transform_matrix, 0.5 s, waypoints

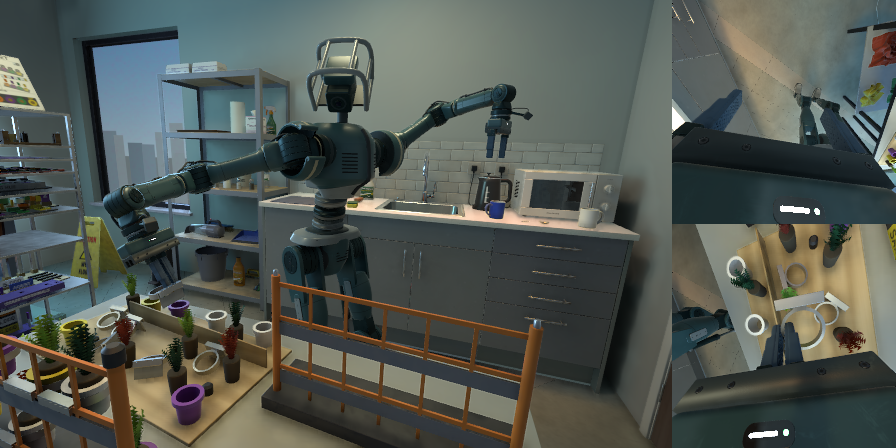R 106 -633 174, 38 27 -89, 30 -94 -15, 5. L 419 405 485, 0 0 -100, 0 -100 0, 110. Base. Camera 870 -874 482, -68 70 -22, 71 70 3
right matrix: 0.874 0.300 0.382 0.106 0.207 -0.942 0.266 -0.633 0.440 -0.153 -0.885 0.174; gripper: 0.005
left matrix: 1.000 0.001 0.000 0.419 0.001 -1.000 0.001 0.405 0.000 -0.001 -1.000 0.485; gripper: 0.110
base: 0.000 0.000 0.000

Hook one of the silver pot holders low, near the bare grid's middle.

right matrix: 0.937 -0.188 0.295 0.239 -0.233 -0.965 0.123 -0.543 0.261 -0.184 -0.948 0.196; gripper: 0.000
